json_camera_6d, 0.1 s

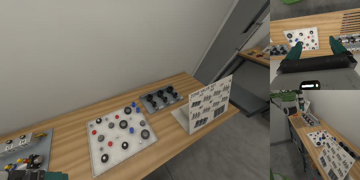R -181 194 150, 0 67 74, -87 36 -33, 94. Base. Head -29 48. Camera 653, 0 -67 -74
{"arm": {"position": [-0.181, 0.194, 0.150], "rotation": [0.492, 0.643, -0.588, -0.871, 0.363, -0.331], "gripper": 0.094}, "base": [0.000, 0.000, 0.000], "head": [-0.514, 0.830]}

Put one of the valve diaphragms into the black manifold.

{"arm": {"position": [-0.181, 0.194, 0.150], "rotation": [0.492, 0.643, -0.587, -0.871, 0.364, -0.331], "gripper": 0.094}, "base": [0.024, -0.008, 0.000], "head": [-0.513, 0.831]}
